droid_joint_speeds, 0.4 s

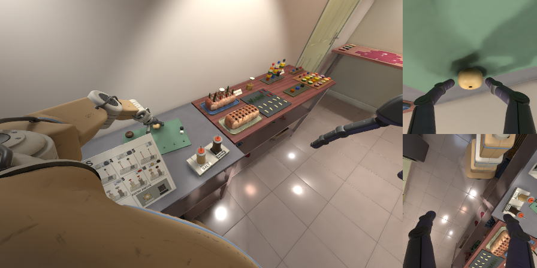R joints 135 15 -108 92 -84 43 72, 375 -165 438, 0 0 -100, 0 100 0, 126, tips 0 -74 146, 0 74 147. L joints 65 46 -122 37 -17 3 44, 496 636 35, 45 27 -85, -52 86 0, 59, tips 0 38 146, 0 -37 147. Torso joints 670. Base. Head 30 48. Camera 85 42 678, 58 33 -75, 50 -87 0

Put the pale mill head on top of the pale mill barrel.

[0.00, 0.00, 0.00, 0.00, 0.00, 0.00, 0.00, 0.00, 0.000, 0.000, 0.000, 0.000, 0.000, 0.000, -0.05, -0.04, 0.01, -0.10, 0.02, 0.05, 0.01, 0.75, 0.000, -0.014, 0.000, 0.000, 0.010, 0.000, 0.000, 0.000, 0.000, 0.000, 0.00, 0.00]
